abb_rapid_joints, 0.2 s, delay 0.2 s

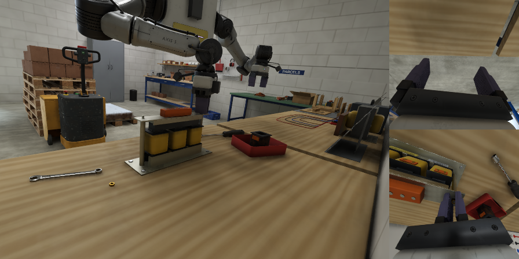R joints 60 42 -84 104 65 -82 25, 472 -189 144, 0 0 -100, -62 78 0, 9. L joints -25 58 13 144 60 -104 39, 249 374 228, 0 0 -100, 0 -100 0, 94. Torso joints 526. Base. Camera 962 -583 252, -77 58 -27, 58 81 10
T_ROB_R: MoveAbsJ [60.0,41.9,-84.0,104.3,64.8,-81.7,24.7], vmax, fine, tool0;
T_ROB_R: g_MoveTo 9.0;
T_ROB_L: MoveAbsJ [-25.2,58.0,12.8,143.9,60.3,-104.0,39.5], vmax, fine, tool0;
T_ROB_L: g_MoveTo 94.0;
Set_torso [526.3];
Set_base [0.0,0.0,0.0];

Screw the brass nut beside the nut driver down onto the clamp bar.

T_ROB_R: MoveAbsJ [54.2,41.1,-76.1,103.9,61.8,-86.1,77.9], vmax, fine, tool0;
T_ROB_R: g_MoveTo 0.0;
T_ROB_L: MoveAbsJ [-25.1,58.0,12.4,143.8,60.1,-103.9,39.5], vmax, fine, tool0;
Set_torso [527.3];
Set_base [0.1,0.0,0.0];
